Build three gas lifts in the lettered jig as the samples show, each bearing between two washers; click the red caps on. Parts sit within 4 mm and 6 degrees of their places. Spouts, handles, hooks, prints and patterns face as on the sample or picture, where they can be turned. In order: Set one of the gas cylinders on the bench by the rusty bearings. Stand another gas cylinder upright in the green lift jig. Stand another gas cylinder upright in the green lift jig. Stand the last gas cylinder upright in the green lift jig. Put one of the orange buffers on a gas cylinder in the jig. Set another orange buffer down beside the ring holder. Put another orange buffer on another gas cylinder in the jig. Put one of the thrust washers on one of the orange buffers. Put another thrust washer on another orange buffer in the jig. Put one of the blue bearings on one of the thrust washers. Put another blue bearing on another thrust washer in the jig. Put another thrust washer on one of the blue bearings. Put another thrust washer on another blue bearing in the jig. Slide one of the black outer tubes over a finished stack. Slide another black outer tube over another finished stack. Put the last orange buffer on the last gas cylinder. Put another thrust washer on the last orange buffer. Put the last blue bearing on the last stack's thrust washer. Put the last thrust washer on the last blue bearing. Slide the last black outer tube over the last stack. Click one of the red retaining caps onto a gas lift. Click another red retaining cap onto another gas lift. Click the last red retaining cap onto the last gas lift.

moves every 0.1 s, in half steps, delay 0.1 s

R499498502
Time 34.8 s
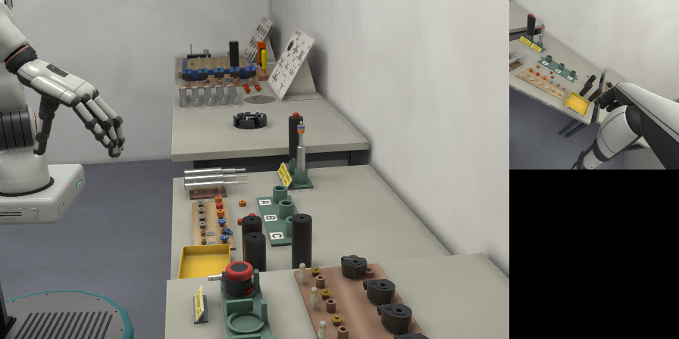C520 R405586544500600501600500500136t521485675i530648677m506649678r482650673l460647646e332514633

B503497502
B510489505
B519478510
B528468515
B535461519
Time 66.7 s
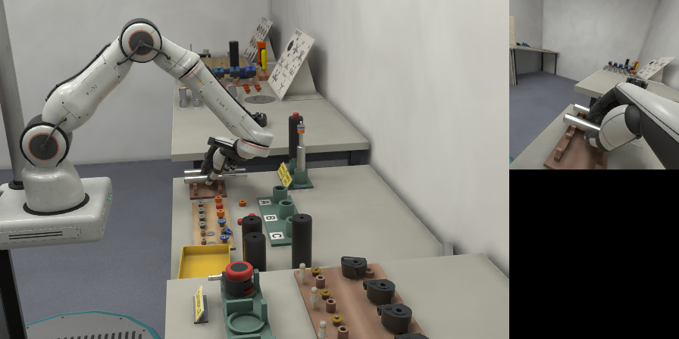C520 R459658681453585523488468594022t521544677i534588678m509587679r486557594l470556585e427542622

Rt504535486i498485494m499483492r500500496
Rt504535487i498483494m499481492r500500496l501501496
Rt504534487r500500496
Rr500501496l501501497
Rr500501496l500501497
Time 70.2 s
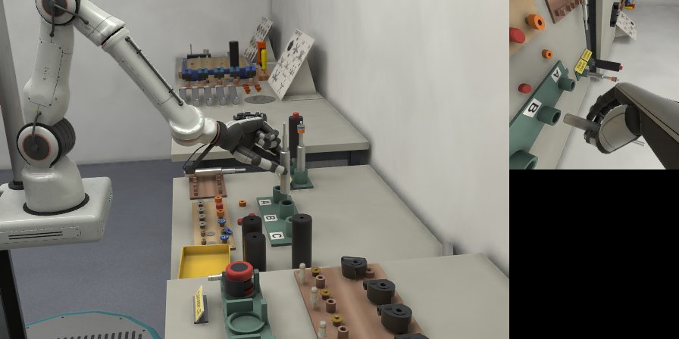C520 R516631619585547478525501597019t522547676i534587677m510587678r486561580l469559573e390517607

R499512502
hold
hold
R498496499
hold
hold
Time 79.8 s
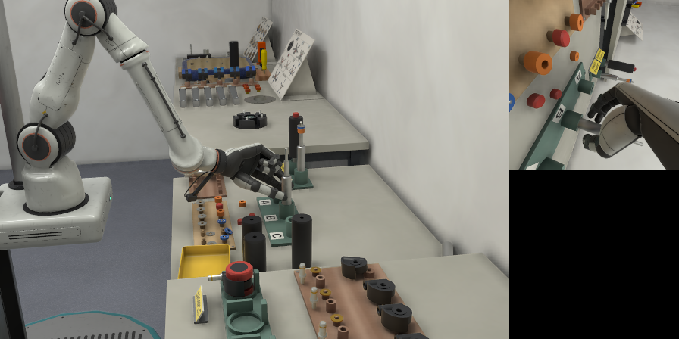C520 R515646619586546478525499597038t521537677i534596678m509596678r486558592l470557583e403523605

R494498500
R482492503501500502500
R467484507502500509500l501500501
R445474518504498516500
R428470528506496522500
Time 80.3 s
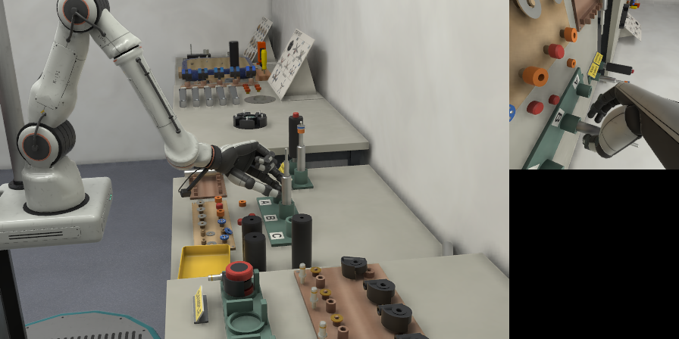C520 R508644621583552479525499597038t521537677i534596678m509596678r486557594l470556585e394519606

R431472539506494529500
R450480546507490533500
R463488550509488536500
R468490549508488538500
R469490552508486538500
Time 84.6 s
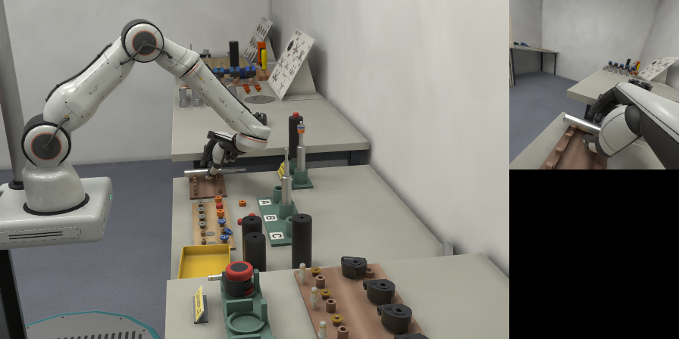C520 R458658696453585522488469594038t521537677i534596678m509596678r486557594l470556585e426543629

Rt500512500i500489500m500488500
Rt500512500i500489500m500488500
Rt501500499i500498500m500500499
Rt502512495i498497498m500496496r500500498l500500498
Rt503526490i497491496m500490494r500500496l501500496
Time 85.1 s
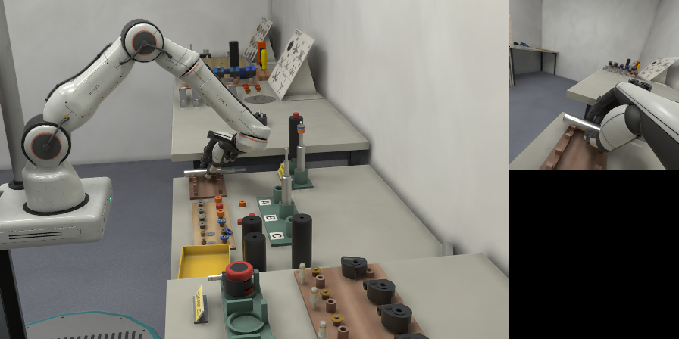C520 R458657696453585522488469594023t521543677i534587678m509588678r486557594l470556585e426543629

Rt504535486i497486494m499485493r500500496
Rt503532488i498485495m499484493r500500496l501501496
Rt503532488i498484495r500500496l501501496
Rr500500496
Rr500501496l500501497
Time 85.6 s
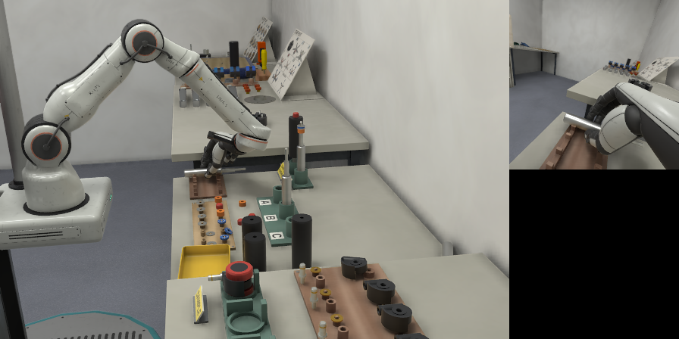C520 R458658695453585522488469594020t521547675i533587677m509588677r486557588l470557579e427543629

Rr500501496l500501497
R499494498
R500480492r500501496l500501497
R502462484501500498500
R510440472499504489500
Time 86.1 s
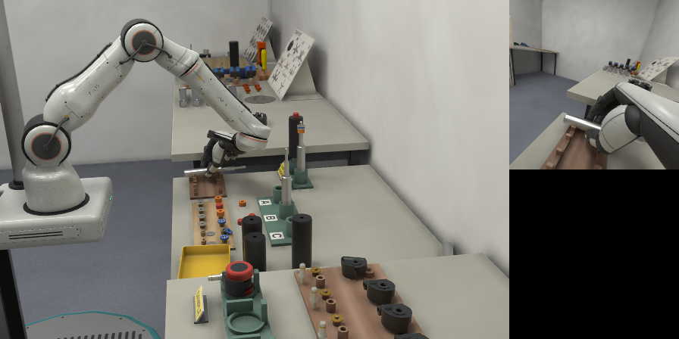C520 R458655695453585522488469594019t521547676i534587678m509588677r486558582l470558574e425541628

R521428462497506482500i498486495m499484493r499502498l500501498
R530440459495510474500
R534464462492512469500
R536476462491512464500
R537478465491510464500
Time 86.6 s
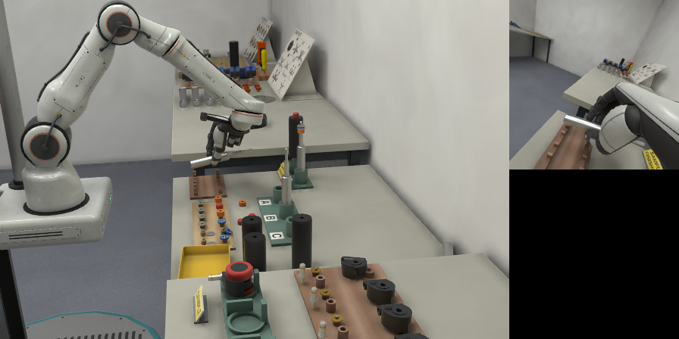C520 R466643685475594521490476596019t521547676i534587677m508588677r486560580l469559572e410527620

R535478464491512464500
R535478464491512464500
R535478464491512464500
R534480466491512464500
R534482466492512462500
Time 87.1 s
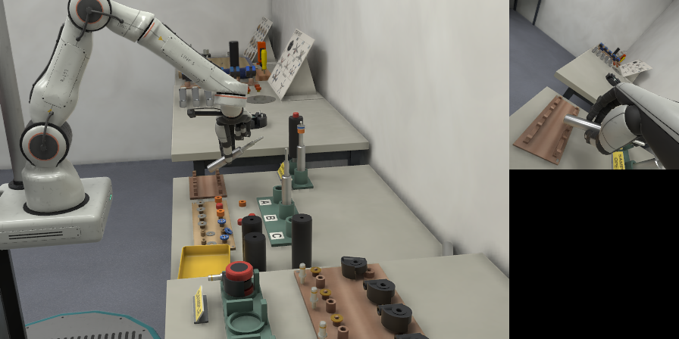C520 R478638675509599514495486599019t521547676i534587677m508588677r486560580l469559572e395519616

R534482466492512462500
R534482466491512464500
R534482466491512464500
R536482467491512464500
R536484469491512464500
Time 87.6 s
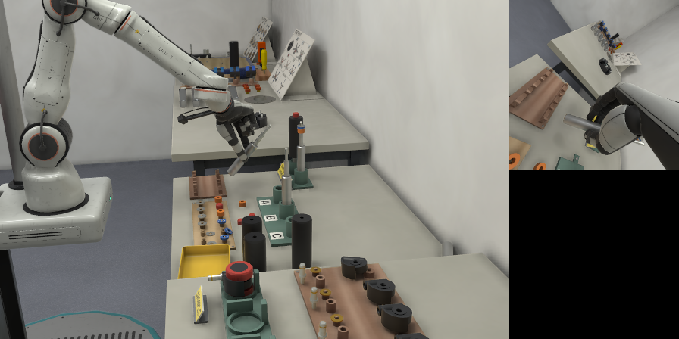C520 R490634665542590504503494600019t521547676i534587677m508588677r486560580l469559572e383516613

R536486469491512464500
R534486468493512465500
R531486471492510469500t502531488r500501499
R530488475494510471500
R529490477494510471500
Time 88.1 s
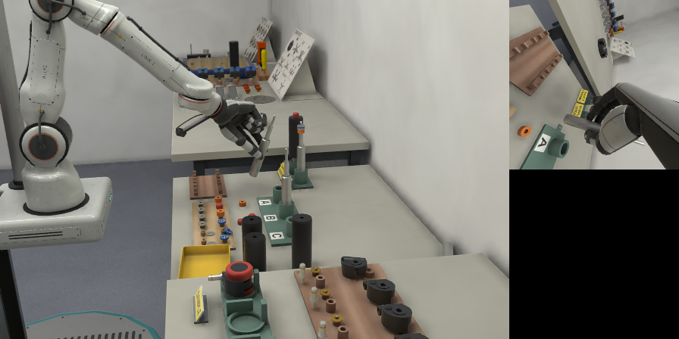C520 R501630656567573492513499599019t521547676i534587677m508588677r486560579l469559572e379515612

R530490475494510471500
R530490475494508471500
R532498476494508471500
R532508474494510471500
R525520478494510476500
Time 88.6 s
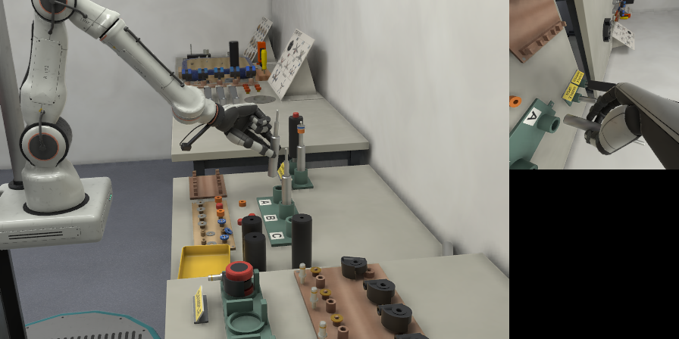C520 R510628649582554482521501598019t521547675i534587677m508588677r486561579l469559572e384516613

R512530487
R503526497
hold
hold
R498498499
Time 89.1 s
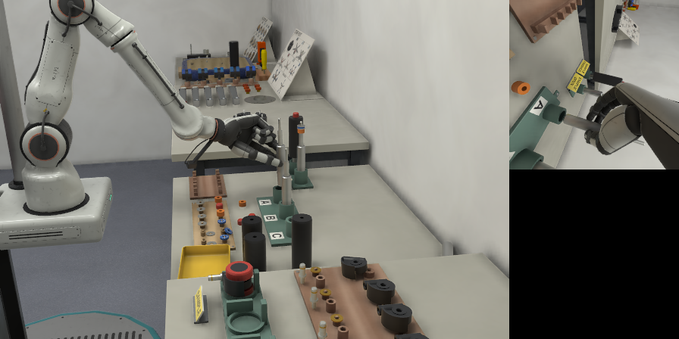C520 R513633646586547478525501597019t521547675i534587677m508588677r486561579l469559572e390517615

hold
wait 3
R498498499501500498500
R496500499502500499500
R495502496505500497500
R497502497
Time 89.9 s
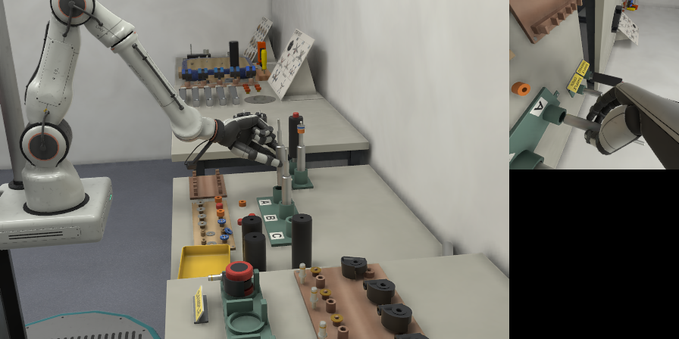C520 R513634646586546479525499597019t521547675i534587677m508588677r486561579l469559572e391518615

R499504498
R500502500
R498502499t502531489i497485495
R498502499
R498504499
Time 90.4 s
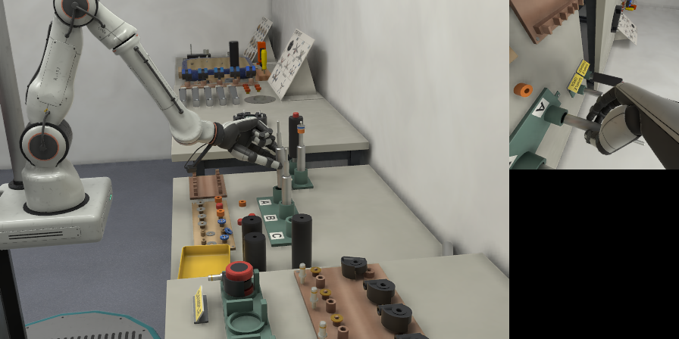C520 R513635646586546479525498597019t521547676i533587677m508588677r486561579l469559572e392518615

R498504499
R498504499
R498498499
hold
hold
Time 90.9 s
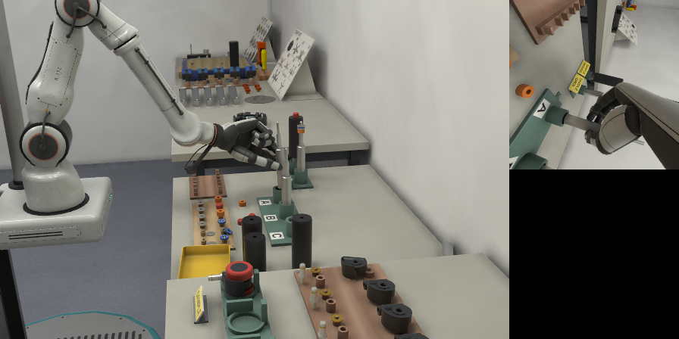C520 R513636646586546479525498597019t520547676i533587677m508588677r486561579l469559572e393519615

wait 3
R499498498
R497506495
R498516493501500502500
R498532493
R497548495499500502500
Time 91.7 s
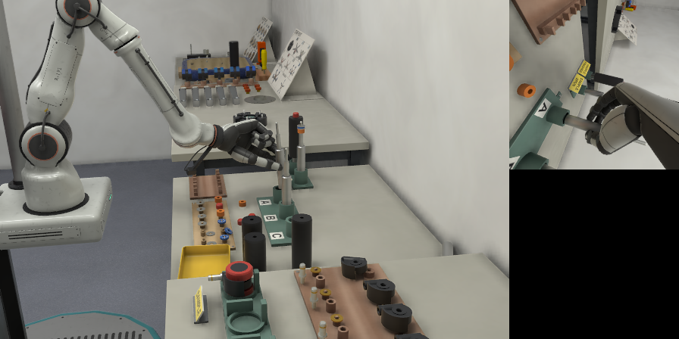C520 R513638646587546479524497597019t516547675i533586677m508588677r486561579l469559572e395519615

R497550497
R499542498t510532488
R501528498
R499520496
hold
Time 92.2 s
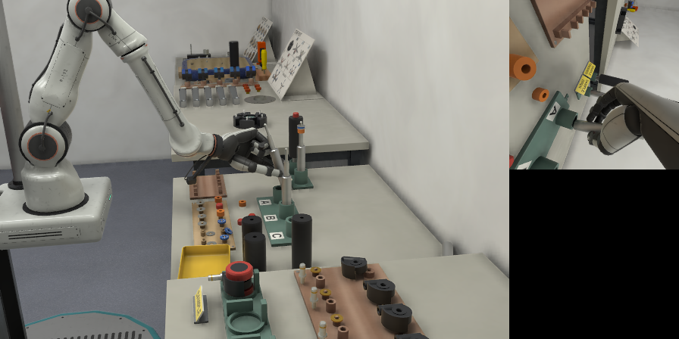C520 R512643646587545480524497597017t513548675i533584676m508588677r486561579l469559572e400521616

hold
R501510496
R501502496
R501492496
R501486498
R501480498
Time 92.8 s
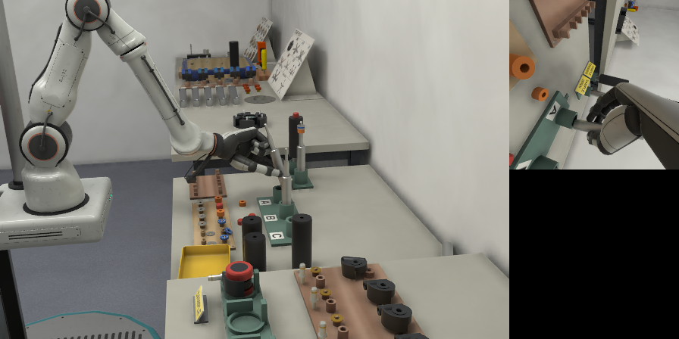C520 R512642645586546479525498597018t516548675i533585677m508588678r486561579l469559572e398521616

R500478500
R498484499t506531489
hold
hold
hold
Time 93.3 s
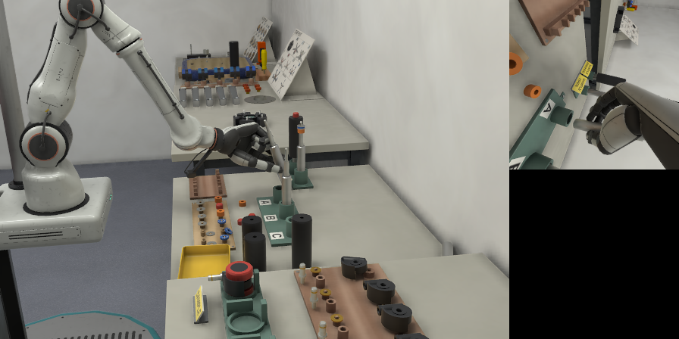C520 R512639645586546479525498597018t516548675i533585677m508588678r486561579l469559572e395519615

hold
hold
Rt505530488
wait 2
R500496500502500507500
R500496500503500513500
R502496501502500515500
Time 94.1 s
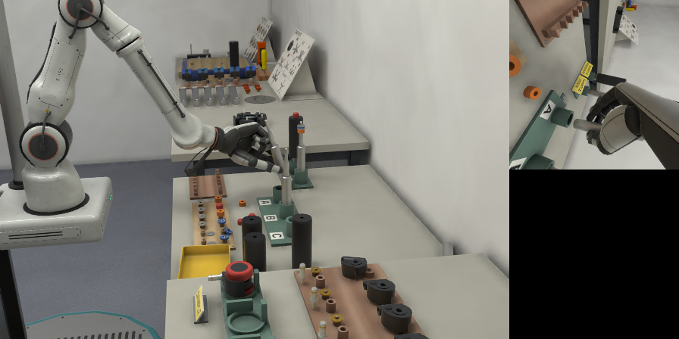C520 R513639646584551480525498597018t516548675i533585677m508588678r486561579l469559572e394519615

R500498500503500518500t504530489i498486495
R502496501503500518500
R501496498503500518500
R502496499503500518500
R501496498503500513500
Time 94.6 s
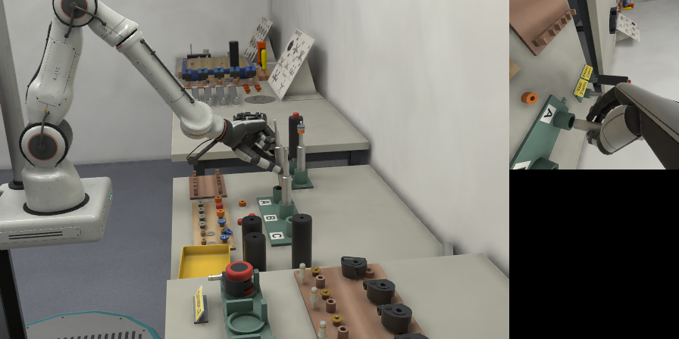C520 R513640646574564481525500597018t516548675i534585677m508589678r486561579l469559572e392518614

R500496500500500506500
hold
hold
Rt503530489i497487495
hold
hold
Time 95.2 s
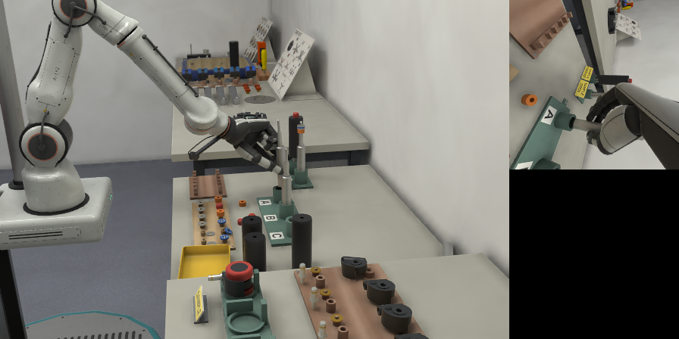C520 R513640646572566481525501597018t515548675i534585677m508589678r486561579l469559572e392518614

hold
hold
hold
R498502499
R498504499
R498504499
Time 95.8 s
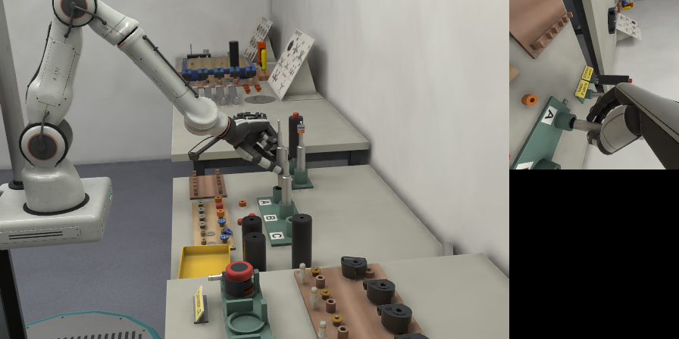C520 R513641646572566481525501597018t514548675i533585677m508589678r486561579l469559572e393518614

R498502499
R496502499
R497504497
R499504498
R498498499
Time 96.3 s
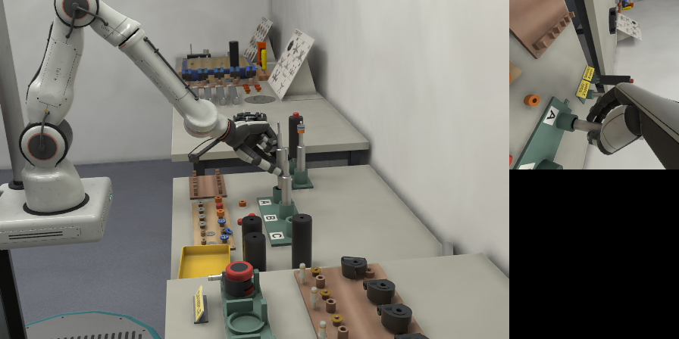C520 R513642646573566481525500597017t514548675i533584677m508588678r486561579l469559572e393519614

R498496499
hold
hold
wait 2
R498492499501500502500t504530489i498488496
R498488499500500506500
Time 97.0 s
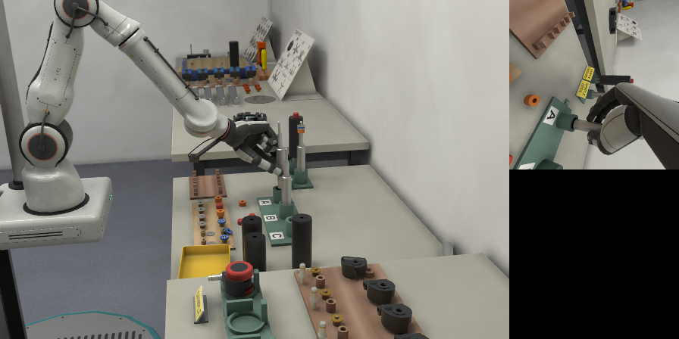C520 R513642646572567481525501597017t514548675i533584677m508589678r486561579l469559572e393518614

R499488502498500508500
R498492501497500510500
R498494499497500510500
R501492498498500508500
hold
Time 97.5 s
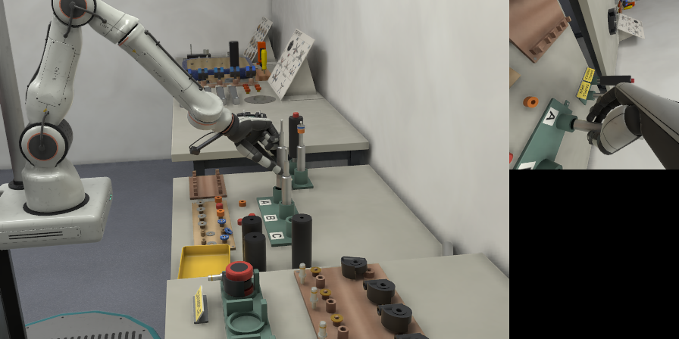C520 R513640646567572480524504597017t514548675i533584677m508589678r486561579l469559572e392518614

hold
R498496499
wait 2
R498498499
R498502499
R498504499
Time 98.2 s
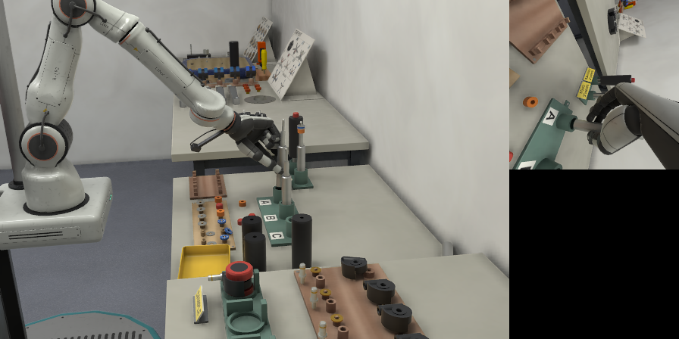C520 R513640646566572480525505597017t514548675i533584677m508589678r486561579l469559572e392518614

R498504499
R497502497
R497502497
R499502498
R498504499t503530489m500483492
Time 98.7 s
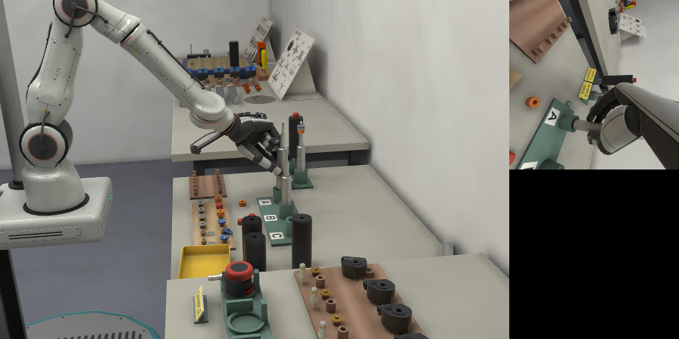C520 R513642646566572480524505597017t514548675i533584677m508589678r486561579l469559572e393518614

R498504499
R498502499
R498504499
R498506499
R498508499
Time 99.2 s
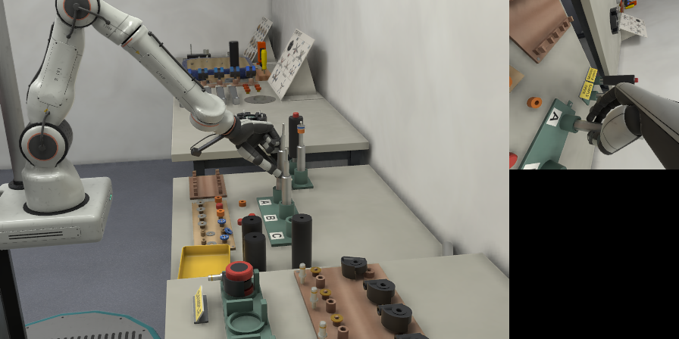C520 R513644646566573480524505597017t514548675i533584677m508589678r486561579l469559572e394519614

R498508499
R499508498
R498496499
hold
hold
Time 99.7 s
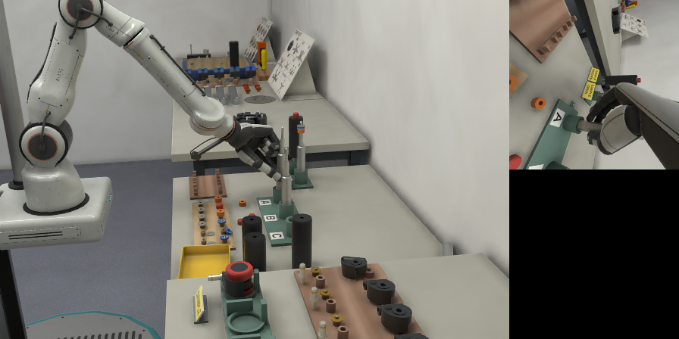C520 R513645646566572480524505597017t513548675i533584677m508589678r486561579l469559572e395519615

hold
hold
hold
R499498498499500502500
R502498499502500507500
R504500499503502513500
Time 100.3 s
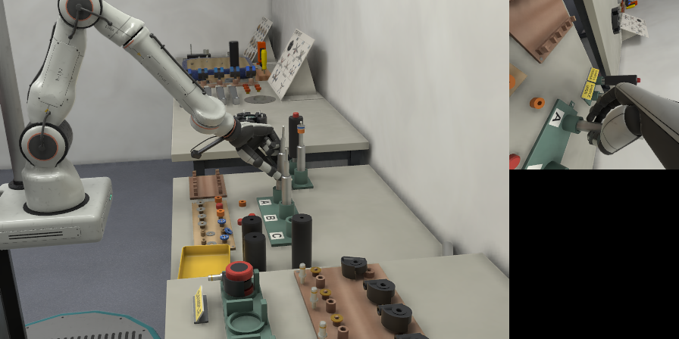C520 R513645646564574480524505597017t514547675i533584677m508588678r486561579l469559572e395519614

R506502500
R504506499499500504500
R500496500500500500500
hold
hold
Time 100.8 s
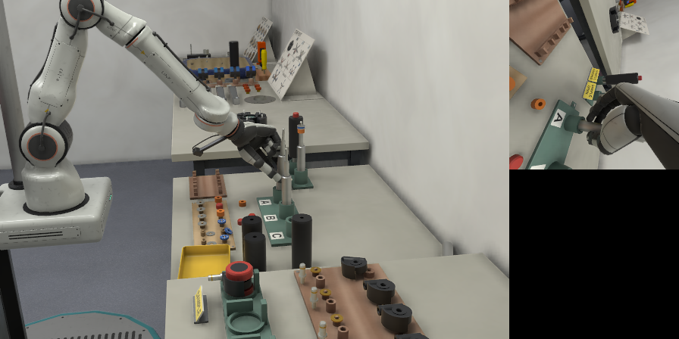C520 R513646646562576480525505597018t514547676i533584677m508587677r486561579l469559572e396520614

hold
hold
hold
R504498501499498502500t501529489i498491496m500486494
Rt500521493i499495498m500490496r499501499
R504500501t500514496i500498500m500494498
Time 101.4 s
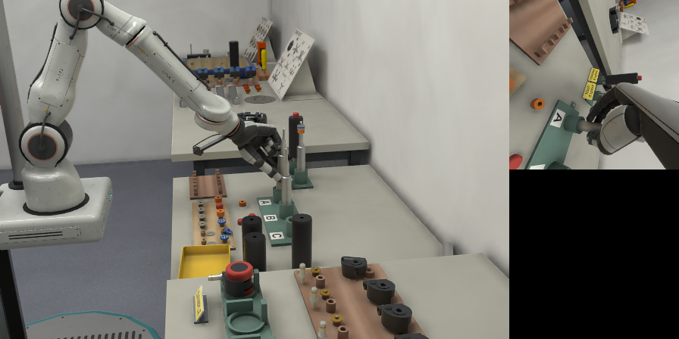C520 R513646646561577480524506597018t514546676i533584676m509587677r486561579l469559572e396520614

R502502501t502510498i500501501m500496499
R502504501t503507498i500502501m500497499
R502506501t503506498m500498499
Rt504505499i500501500m500499500r500500501
Rt504504499m500500501l501499502
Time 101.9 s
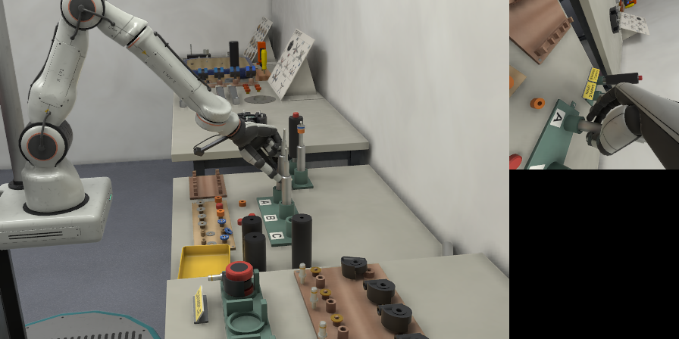C520 R513646646561577480524506597021t516544676i534587677m509587677r485561579l469560572e397520614

Rt503504500i500501500m500501501r500499503l501499503
Rt503503500r500499504l501499503
R498498499500500500500t504503500m500499499r500498504l501499503
Rr500499504l501499503
Rt503505499m500498499r500499503
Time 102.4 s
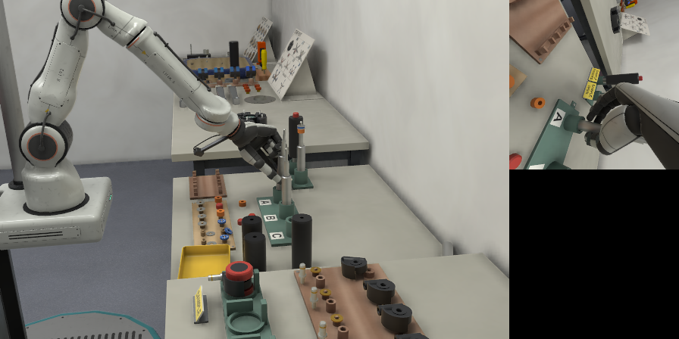C520 R513646646562576480524506597023t520544677i534588677m509588678r486559584l469558576e396520614

Rl501499502
Rt501504499m500499500
Rt500501500r500500501l501500500
Rt500499500m500501500r500500499l500501499
Rt500498500i500501500
Rt500498500i500503500m500502500
Rt500498500i500504500m500503500
Rt500497500m500503500
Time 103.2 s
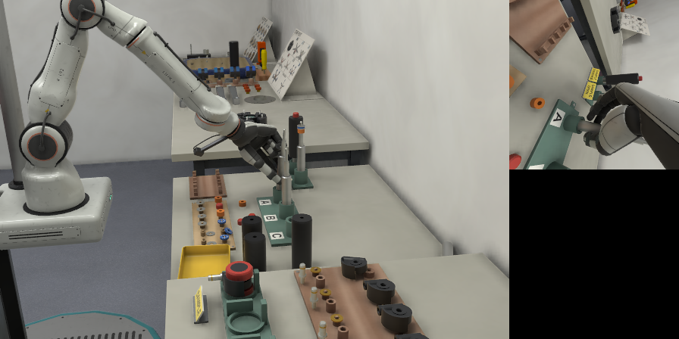C520 R513646646562576480524506597027t520541677i534590677m509590678r486559584l469558576e397520614

Rt500498500i500501500r500500501
hold
R501500498
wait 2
R498502499
R496504501500502500500r499501501
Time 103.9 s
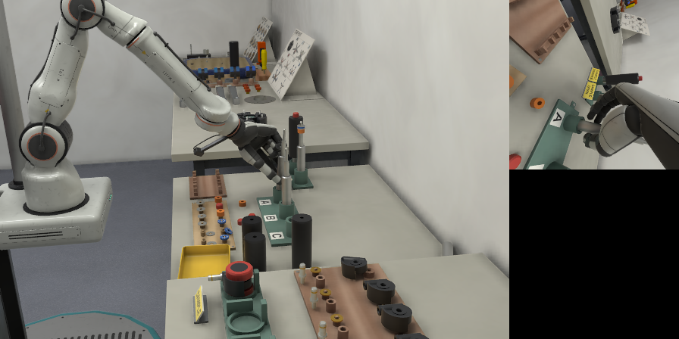C520 R513646646562576480524506597031t520540677i534591677m509592678r486559584l469558576e397520614

hold
R494500500501500498500i500501500m500501500r500500503l500499502
R494498498501500496500r500498504
R494498498499500496500t501500500r500498505l500499502
R496498501r500498504l501500502
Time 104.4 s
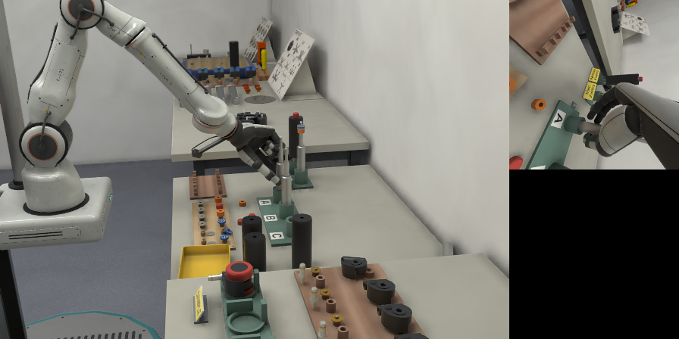C520 R512646646564574479525506597032t520539677i534592677m509593678r486558588l469557578e396520615

R496498501499500498500i500501501r500500503l500501504
Rr500500503l501500502
Rr500500503l500500502
Rl500499502
Rl500500502
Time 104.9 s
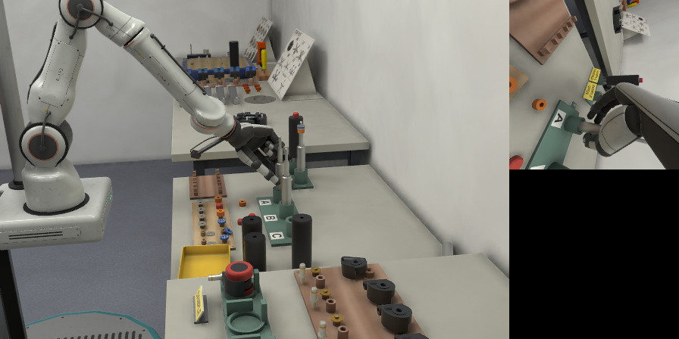C520 R512646647564573478525506597032t521539677i534593678m509593678r486557594l469556583e395519615

R496498499t500498500i500502500m500503500l501499502
R482496503t500494500i500506500m500507500
R464490509l501499501
R446482514
R439474512502502501500
R449470473507510504500
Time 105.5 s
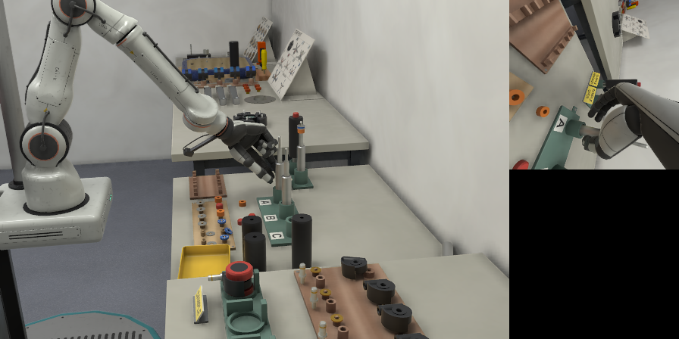C520 R503644649565573479525506597044t521534677i534599678m509599678r486557594l470556584e386516614

R468470431512518510500
R484472402517524513500
R495476393517528513500
R498478387517530513500
R500478390515530513500
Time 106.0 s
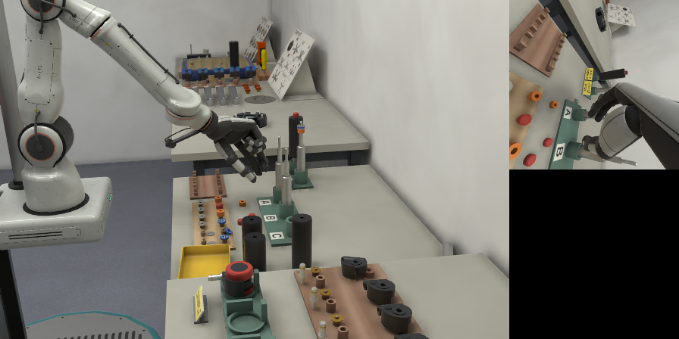C520 R496637628554581478543496590045t521534677i534599678m509600678r486557594l470556584e374514609

R500478388515530513500
R502478388515530513500
R513480387517530513500
R526482393517530513500
R549490406517532513500
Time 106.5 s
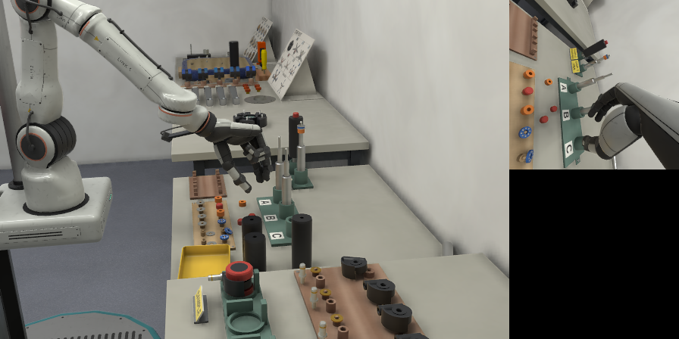C520 R497631600539590481566487574045t521534677i534599678m509600678r486557594l470556584e375514605

R573494419515532513500
R590498430515530513500
R599500436516530511500
R600502439516530509500
R600500441514528508500
